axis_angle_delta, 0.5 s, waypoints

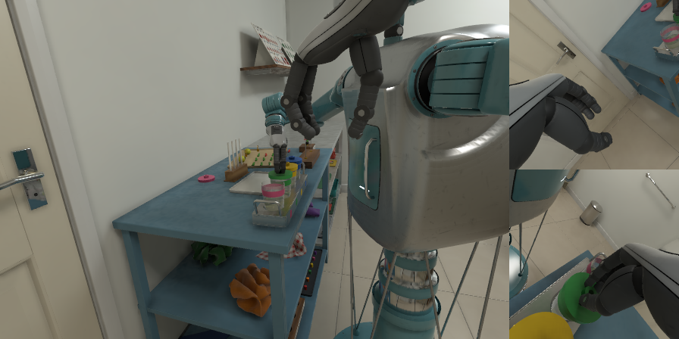R 326 -180 132, 0 1 -100, 10 99 1, 13, tips 16 34 124, 21 61 125, 4 63 124. L 299 337 331, 0 0 -100, -87 50 0, 34, tips 15 -22 124, 21 -71 125, 5 -72 126. Base. Camera 382 656 378, 3 -96 -28, -100 -1 -7

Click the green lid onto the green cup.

right position: 0.1 0.0 -1.4; rotation: -0.07 0.97 0.22 0.1; gripper: 0.0; thumb: 0.0 1.5 -0.5; index: -0.1 -1.1 -0.3; middle: 0.0 -0.4 -0.1
left position: 0.0 0.0 0.0; gripper: 3.4; thumb: 0.0 0.0 0.0; index: 0.0 0.0 0.1; middle: 0.0 0.0 0.0
base: 0.0 0.0 0.0
